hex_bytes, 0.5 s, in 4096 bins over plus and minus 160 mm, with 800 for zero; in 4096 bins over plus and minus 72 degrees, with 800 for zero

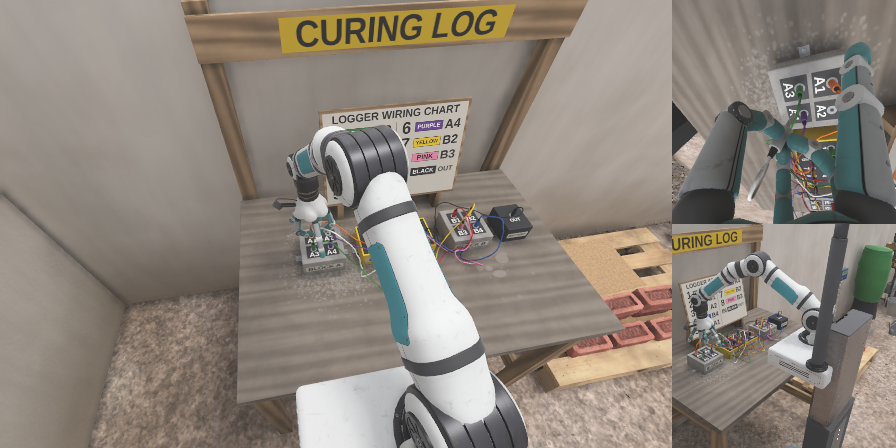R -63 785 626, 8 99 -11, 83 -1 55, 9, tips 0 -13 132, 98 -32 141, 7 8 131, -9 11 132, -89 -29 145. Base. Camera 976, 0 76 64, 100 0 0

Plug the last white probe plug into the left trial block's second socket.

9EABAE9377C27C2642FFF8008008008008008007E98148017FE7F57F2800800800800800800
